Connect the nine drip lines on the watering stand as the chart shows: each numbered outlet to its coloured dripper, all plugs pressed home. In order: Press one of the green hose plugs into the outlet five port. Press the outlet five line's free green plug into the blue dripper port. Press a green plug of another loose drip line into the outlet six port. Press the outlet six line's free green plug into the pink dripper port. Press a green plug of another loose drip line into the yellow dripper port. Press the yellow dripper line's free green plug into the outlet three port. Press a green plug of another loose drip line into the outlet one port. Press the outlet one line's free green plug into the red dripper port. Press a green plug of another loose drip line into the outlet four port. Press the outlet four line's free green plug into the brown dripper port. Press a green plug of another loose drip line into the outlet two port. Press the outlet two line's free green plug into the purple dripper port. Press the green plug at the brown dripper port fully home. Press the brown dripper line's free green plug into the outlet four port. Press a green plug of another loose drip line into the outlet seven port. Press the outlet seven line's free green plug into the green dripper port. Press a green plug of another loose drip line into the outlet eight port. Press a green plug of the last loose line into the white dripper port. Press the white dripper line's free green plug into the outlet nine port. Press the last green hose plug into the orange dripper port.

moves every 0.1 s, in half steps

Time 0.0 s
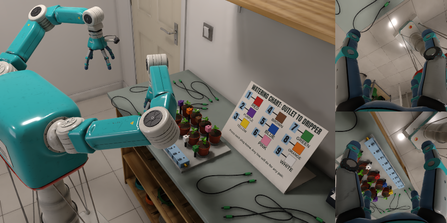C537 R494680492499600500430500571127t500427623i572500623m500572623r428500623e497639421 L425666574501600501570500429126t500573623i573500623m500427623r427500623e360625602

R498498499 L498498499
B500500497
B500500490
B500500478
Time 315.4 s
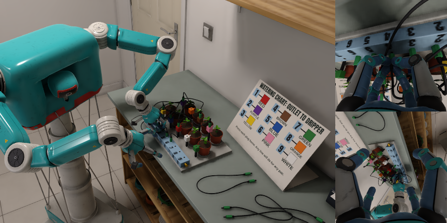C537 R485690452546577544422511562101t500443624i557500623m500557623r443500623e392674426 L497732537552584513426538556005t500510619i509500619m500492619r491500619e502655586

L499504502
hold
hold
L499510502
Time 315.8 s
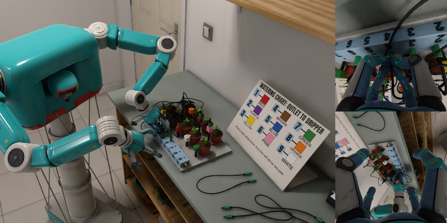C537 R485690452546577544422511562101t500443624i557500623m500557623r443500623e392674426 L497732537553584513426538556005t500510619i509500619m500492619r491500619e502655586

L499514502
L499518502
L499524502
L499528502
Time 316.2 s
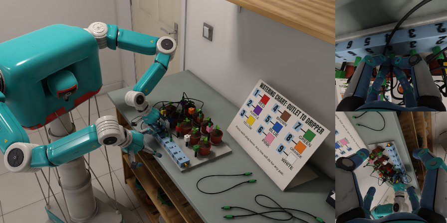C537 R484690452546577544422511562101t500443624i557500623m500557623r443500623e392674426 L497733537553584512427539556005t500510619i508500619m500492618r490500618e501656586

L499530504
L501530506
hold
hold
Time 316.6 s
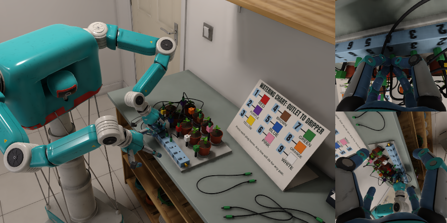C537 R484690452546577544422511562101t500443624i557500623m500557623r443500623e392674426 L497733536554583512427539556005t500509619i508500619m500491618r490500618e501657585

L501520506
L501510506
L502498507
L503490505
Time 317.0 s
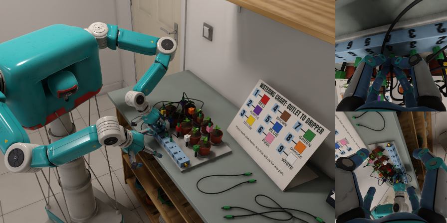C537 R485690452546577544422511562101t500443624i557500623m500557623r443500623e392674426 L497733537553584513426538556005t500510619i509500619m500492618r490500618e502656586

L502490504
Lt500488494i482500488m500517489r518500489
Lt500487492i480500486m500519487r520500487
Lt500486492i479500485m500521486r522500486
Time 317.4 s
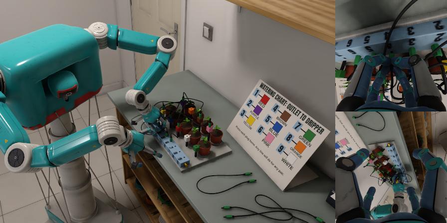C537 R485690452546577544422511562101t500443624i557500623m500557623r443500623e392674426 L497732537552585512426537556005t500509620i509500620m500491619r490500619e502655587

L502500501t500485490m500521485r522500485
L502506501i478500484
L502514501
L500520503e498510496
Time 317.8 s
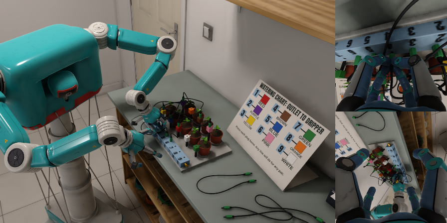C537 R485690452546577544422511562101t500443624i557500623m500557623r443500623e392674426 L497732537552584512426538556005t500509620i509500619m500491619r490500619e502656587

L500522503e498510496
L502526504e498510496
L502530504e497516497
L502530504
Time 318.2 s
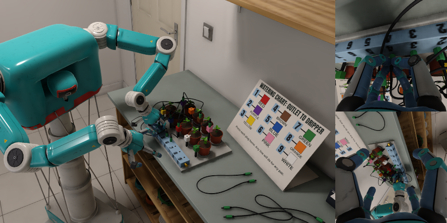C537 R484690452546577544422511562101t500443624i557500623m500557623r443500623e392674426 L497733537553584512427538556004t500509619i508500619m500491619r490500619e501656585

hold
L502522504
hold
L502520504
L500512503
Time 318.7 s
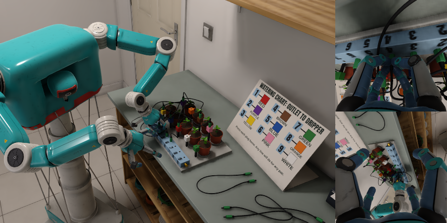C537 R484690452546577544422511562101t500443624i557500623m500557623r443500623e392674426 L497734537553584512426538556004t500509619i508500619m500491619r490500619e501656586

L499504502
L499500502
L499496502
L500496500
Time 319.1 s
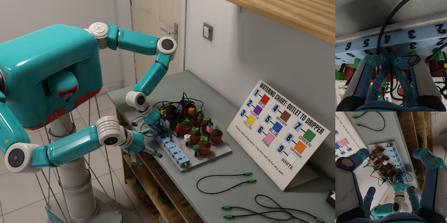C537 R485690452546577544422511562101t500443624i557500623m500557623r443500623e392674426 L497734537552584513426537556004t500509619i509500620m500491619r490500619e502656586

hold
hold
Lt500488492i481500486m500519487r521500487
Lt500495498i490500495m500510495r511500495
L493484499t500505503i504500502m500496502r497500502
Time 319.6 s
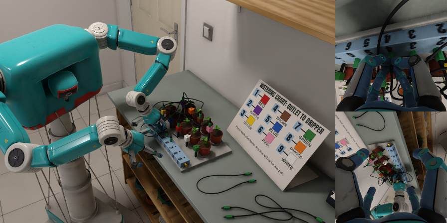C537 R485690452546577544422511562101t500443624i557500623m500557623r443500623e392674426 L497733537552584513426537556005t500509620i509500620m500491620r490500620e502656586

L484462494t500508503i509500503m500491503r492500503
L472430487t500509503i511500503m500491503r492500503
L461404481t500506502i508500503r493500503e505452475
L461394478503508503500t500502500i503500501m500497501r496500501e505440475
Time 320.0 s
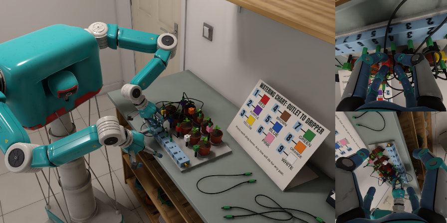C537 R485690452546577544422511562101t500443624i557500623m500557623r443500623e392674426 L492720534552584512426538556022t500518623i517500623m500483623r482500623e502650583

L465398479506520508500r499500500e503436484
R494484501489502501500t500510500i492500500m500492500r508500500 L477412484509540515500t500508500i508500500m500492500r493500499
R486462501473504501500t500513500i489500500m500489500r511500500 L488430490512560520500t500514500i514500500m500486500r488500499
R463438495455506504500i489500500m500489500r511500500 L495440493512572523500r488500500
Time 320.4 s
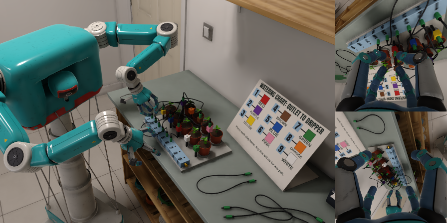C537 R484687451546581536423516562088t500451624i551500623m500551623r449500623e392671424 L487702530546589504442527577035t500525623i523500623m500477623r476500623e503636585

R429424485441508508500i489500500m500489500r511500500 L502446494512576520500t500507500
R403422477434510510500t500503500i488500500m500488500r512500500 L509448492509580518500
R389432471436508512500t500503500i488500500m500488500r512500500e467414449 L515448494506582515500
R384448471438508516500t500506500i495500500m500495500r505500500e458388447 L525446498503582513500
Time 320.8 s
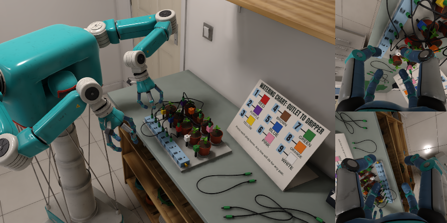C537 R466672445542591494425538554068t500457624i538500624m500538624r462500624e388656415 L488691528530595488491515598050t500532623i532500623m500468623r469500623e502627599

R379462467438508519500t500510500i495500500m500495500r505500500e449370455 L533446498501582508500e483470571
R385478467438508521500t500511498i485500496m500485496r515500496e458372473 L541444498496582505500e481474564
R404498475440508523500t500503500i497500500m500497500r503500500e483390499 L547440497493582502500
R432520482447510524500t500508498i490500497m500490497r510500497e510422516 L552442499490582500500
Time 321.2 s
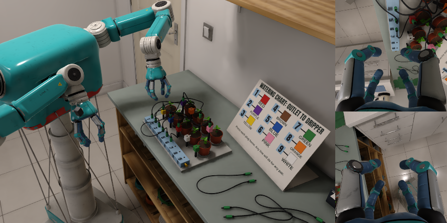C537 R442667437529582451422550538048t500467623i528500622m500528622r472500622e380631409 L496680527514595473547517586050t500532623i532500623m500468623r468500623e498621613

R464530491458508520500t500500501i505500501m500505501r495500501e529454524 L558442499487582497500
R484526497473506514500e530480520 L561446498482582493500
L558452499479580491500
Rt500499500 L550466500478574489500
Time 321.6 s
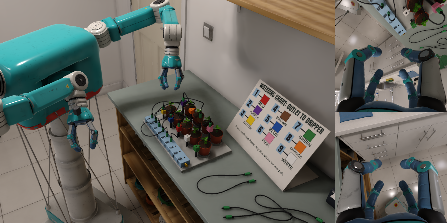C537 R437672435518572433419549530051t500468623i531500623m500531623r469500623e385624413 L509669527496591459588523543050t500532623i532500623m500468623r468500623e496622619

L537484499479566488500
L523500501480554489500
L512508502485542490500
L504508501488526493500
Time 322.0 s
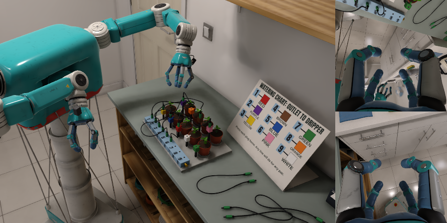C537 R437672435518572433418549530052t500467623i532500623m500532623r468500623e385624413 L514668526484586451598519501050t500532623i532500623m500468623r468500623e497627620

R497498500
L499500502498502499500
hold
hold
hold
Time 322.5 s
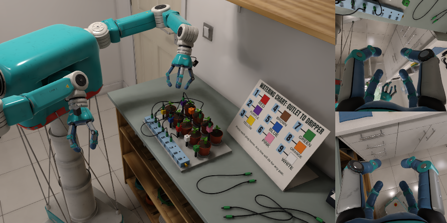C537 R437672435518572433418549531052t500467623i532500623m500532623r468500623e384624412 L515669526483585449598517496050t500532623i532500623m500468623r468500623e497628620

hold
B503500495
B509500486
B516500474
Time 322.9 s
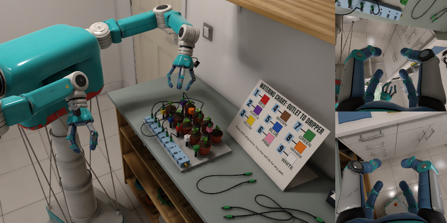C537 R437672433517572433419549532052t500467623i532500623m500532623r468500623e384624411 L516668523482585450598517494050t500532623i532500623m500468623r468500623e499628618

L501498496 B522499462
R500500497 B528498453
L499498494500502500500 B533496447
B539494442
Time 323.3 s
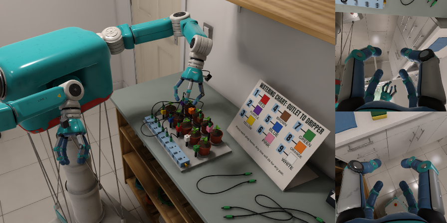C537 R429672418506572431425549545052t500467623i532500623m500532623r468500623e376624405 L522668493474584453596517477050t500532623i532500623m500468623r468500623e518628593

R500498497 B543493441
B547491442
B549490441
B551488441
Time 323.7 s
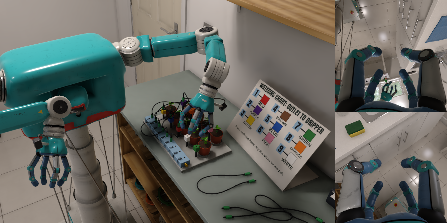C537 R417672396490572431437549561052t500467623i532500623m500532623r468500623e361624397 L524668448464584461588517456050t500532623i532500623m500468623r468500623e543628547

B551486441
B551484441
B551481442
B549480446
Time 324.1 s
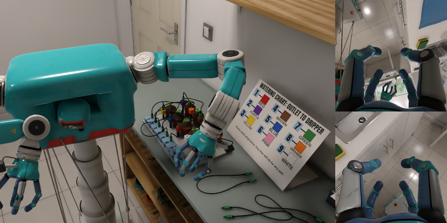C537 R400672376474572435453549573052t500467623i532500623m500532623r468500623e346624390 L517668402456584470575517437050t500532623i532500623m500468623r468500623e558628494

B547478450
B544476455
B541474462
B537472469
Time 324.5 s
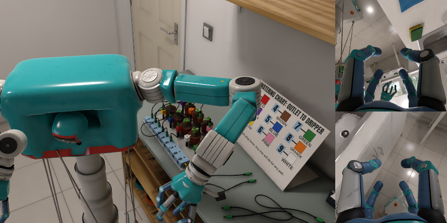C537 R384672364462572442468549581052t500467623i532500623m500532623r468500623e333624388 L503669367451585479562517423050t500532623i532500623m500468623r468500623e561628447

B533471477
L501496506 B529470486
B523469497
B516468506
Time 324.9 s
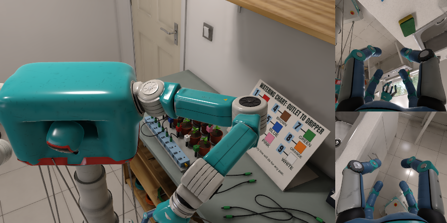C537 R375672358457572446476549584052t500467623i532500623m500532623r468500623e326624387 L494669349449585485554518418050t500532623i532500623m500468623r468500623e559628421

hold
L501494508500498500500 B504467522
R503496505 L505496507 B502468516
B502469508
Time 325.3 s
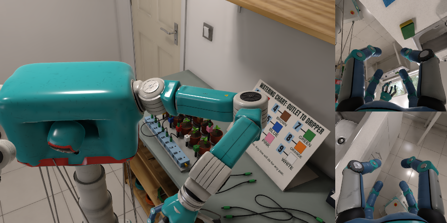C537 R380672356459572443472549582052t500467623i532500623m500532623r468500623e329624382 L499668353450585482559518421050t500532623i532500623m500468623r468500623e561628426

B503469513
B503470521
B502470528
B502471528
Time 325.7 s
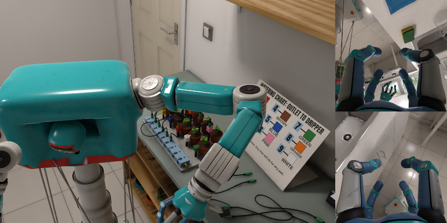C537 R387672354464572441466549580052t500467623i532500623m500532623r468500623e334624376 L507668359451585478564518426050t500532623i532500623m500468623r468500623e562628435

B502473527
B502474537
R503496503 B502474542
B502476542
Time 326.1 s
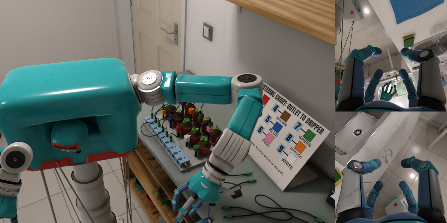C537 R399672351471572437457549576052t500467623i532500623m500532623r468500623e343624368 L517668370454585473572518433050t500532623i532500623m500468623r468500623e564628451

B502478546
R500500497 L500498500 B503479553
B503480558
B503482563
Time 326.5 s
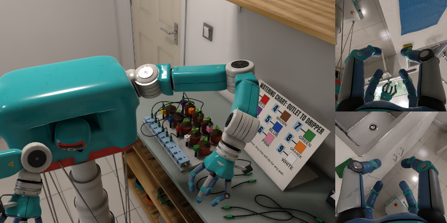C537 R417672349481572433446549568052t500467623i532500623m500532623r468500623e357624358 L530668388459585466582518446050t500532623i532500623m500468623r468500623e563628474

B503484564
B503486568
R500498500500498500500 L500498500 B503488573
B503490575
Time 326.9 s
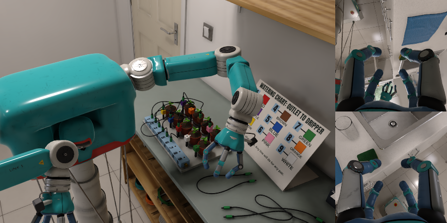C537 R438672351495572431433549556052t500467623i532500623m500532623r468500623e378624348 L542668411467585458591518463050t500532623i532500623m500468623r468500623e558628501

L500498503 B502492577
R500498500 B501494581
B500497581
B500500581
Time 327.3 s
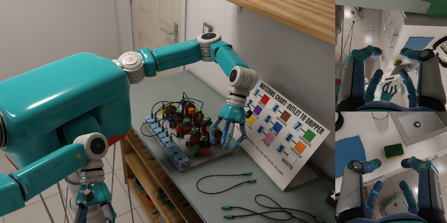C537 R464672358512572431422549538052t500467623i532500623m500532623r468500623e405624341 L550668441477585452597518485050t500532623i532500623m500468623r468500623e544628532

R499498502 B501503582
B501505585
L502498501 B501508588
B501510588
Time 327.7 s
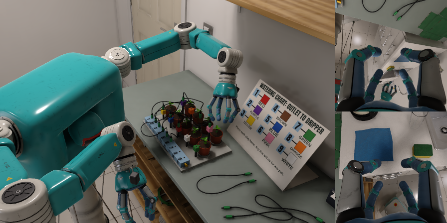C537 R489672372529572437415549517052t500467623i532500623m500532623r468500623e436624340 L551668474491585448598518511050t500532623i532500623m500468623r468500623e523628560

B501514583
R500498500 B500516583
B500519586
B501522586
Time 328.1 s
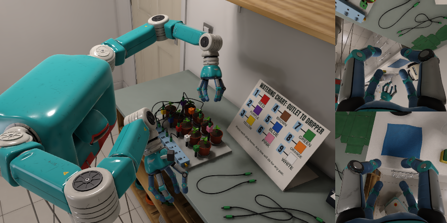C537 R510672391544572446413549495052t500467623i532500623m500532623r468500623e467624348 L544668506504585447592518535050t500532623i532500623m500468623r468500623e495628582

B501525584
B501528579
B501531574
B502534570
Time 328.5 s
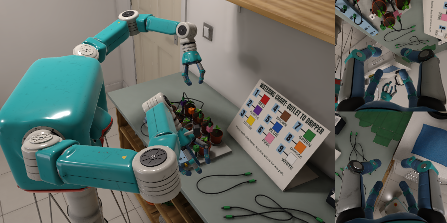C537 R527672417557572460418549472052t500467623i532500623m500532623r468500623e498624364 L530668536518585450579518559050t500532623i532500623m500468623r468500623e461628597

B501537566
B500539564
B500542559
B499545558
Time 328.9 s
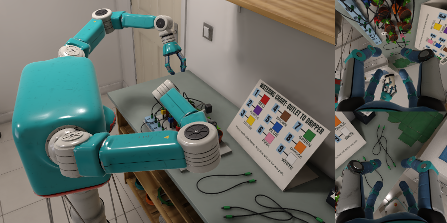C537 R537672443565572475427549453052t500467623i532500623m500532623r468500623e522624385 L511668560530585456563518576050t500532623i532500623m500468623r468500623e430628602

L500498503 B499548554
B499550552
B499552549
B498555544
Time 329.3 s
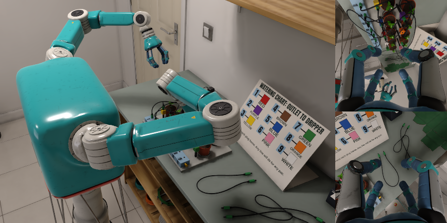C537 R542672467569572488438549439052t500467623i532500623m500532623r468500623e538624407 L492668576538585463546518587050t500532623i532500623m500468623r468500623e403628600

B497557540
B497560536
B497562536
B498563540
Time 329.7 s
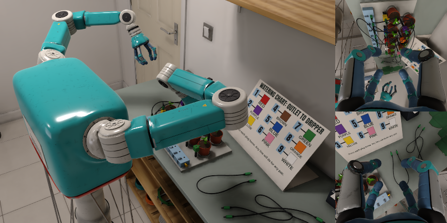C537 R541672481569572496446549432052t500467623i532500623m500532623r468500623e546624423 L480668583542585467536518592050t500532623i532500623m500468623r468500623e386628596

B498564548
B500565551
R497496500 B502567549
B505569542
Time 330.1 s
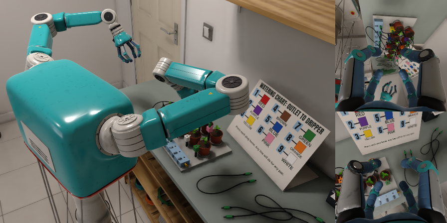C537 R536671499569572509458549424052t500467623i532500623m500532623r468500623e551624441 L458668590547585475519517597050t500532623i532500623m500468623r468500623e366628587

B509571514
R504500498500502500500 L507500498 B508571503
L504496495 B506572499
R495496493 B505573498
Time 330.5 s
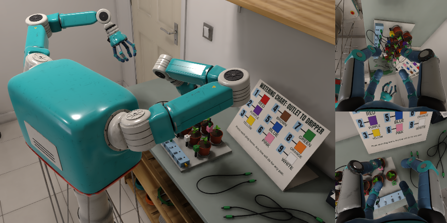C537 R537672505569572510460549422052t500467623i532500623m500532623r468500623e553624450 L455669592548585477516518597050t500532623i532500623m500468623r468500623e360628585

B504572504
B504572506
hold
hold
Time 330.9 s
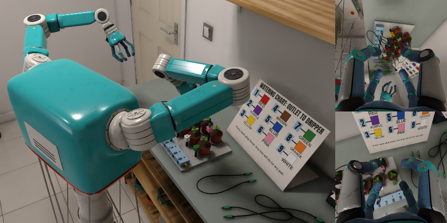C537 R536672506569572511461549422052t500467623i532500623m500532623r468500623e554624452 L454669593548585478514518597050t500532623i532500623m500468623r468500623e358628584

R497496497
hold
hold
hold
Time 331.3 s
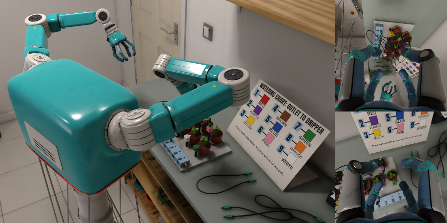C537 R537672505569572511461549422052t500467623i532500623m500532623r468500623e553624451 L455669593548585477515518597050t500532623i532500623m500468623r468500623e359628584

hold
hold
hold
hold
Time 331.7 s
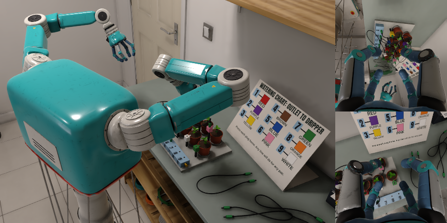C537 R536672506569572511461549422052t500467623i532500623m500532623r468500623e553624451 L454669593548585477514518597050t500532623i532500623m500468623r468500623e359628584

R515494489e505484481 L495506491500498500500t500508500i507500500m500493500r492500500 B500500497
R534498474e512470458 L491512480t500516500i516500500m500484500r484500500
R556530461e516466440 L488522474500496500500t500523500i523500500m500477500r477500500
R579566446e523486425 L495530459501498498500t500518500i519500500m500481500r481500500
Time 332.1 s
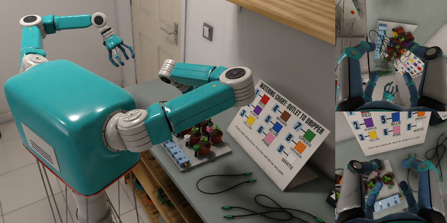C537 R545676499569571511461550422052t500467623i533500623m500532623r468500623e555619443 L451672587549584478513517598085t500550624i548500624m500452624r452500624e356629583

R588594453e526518428 L496542471500496500500
R579600461499496502500e523544441 L483540470499494502500
R566596464e523556444 L470534465500492500500
R565596463501496498500e517562452 L469530462501492498500
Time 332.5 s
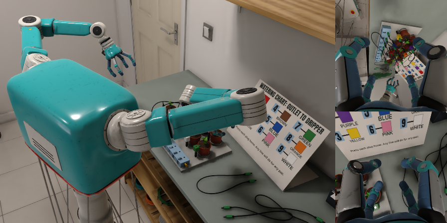C537 R562698490568572512462549422052t500467623i533500623m500532623r468500623e560627429 L449681581550584481509517598099t500556623i556500623m500444623r444500624e352629582

R569602464501496498500 L475536464500492500500
R571606468500496500500 L480538471500492500500
R566606467502496501500 L482532472500494500500
R561604464502496501500 L483526473500496500500
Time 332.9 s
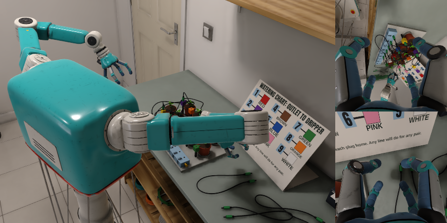C537 R577721483568572514464549421052t500467623i533500623m500532623r468500623e562639421 L446689575551585483504517598099t500556623i556500623m500444623r444500624e348630580

R551596467500496500500 L488520477500496500500
R540586476 L493514484
R527570486 L494508492500498500500
R515552491
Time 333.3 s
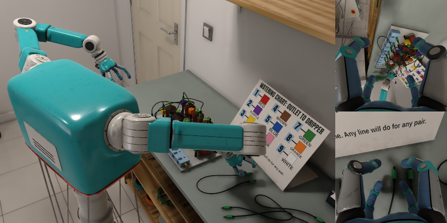C537 R585739479568572514465549420052t500467623i533500623m500532623r468500623e562649419 L444692572551585484502517599099t500556623i556500623m500444623r444500624e346631580

R504526495 L498496499
R500508497
hold
hold
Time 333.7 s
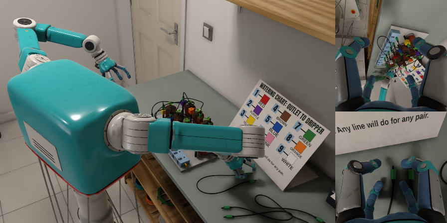C537 R585742478568572515465549420052t500467623i533500623m500532623r468500623e562652419 L444692572551585484502517599099t500556623i556500623m500444623r444500624e346631580

hold
hold
R498498499t500509500i492500500m500492500r508500500
R498502496t500512500i489500500m500489500r511500500
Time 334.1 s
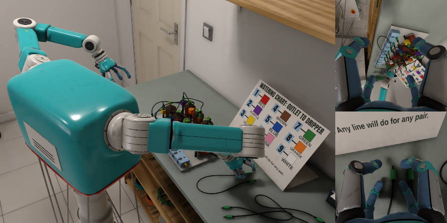C537 R585742478568572515465549420045t500472623i530500623m500530623r470500623e562652419 L444692572551585484502517599099t500556623i556500623m500444623r444500624e346631580

R498506493501500498500t500512500i489500500m500489500r511500500
R498508496t500505498i493500498m500493498r507500498
R500508497t500516492i477500489m500477489r523500489
R500510500t500502499i497500499m500497499r503500499
